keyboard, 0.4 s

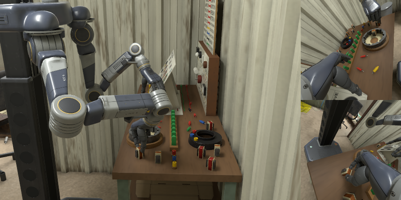R -45 538 1001, 0 100 0, -52 0 85, 9, tips 15 29 125, 15 63 125, 6 44 74, -10 40 66, -21 39 59. L -4 463 1366, 0 100 0, -66 1 75, 96, tips 15 12 123, 21 -106 124, 4 -106 125, -13 -107 122, -28 -104 102. Base. Camera 583, 0 33 94, 100 1 0

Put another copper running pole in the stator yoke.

R> d1 r24 w3 x9 thumb 1 10 -4 index 1 -9 -4 middle 0 0 -5 ring 0 0 -4 little 1 0 -3
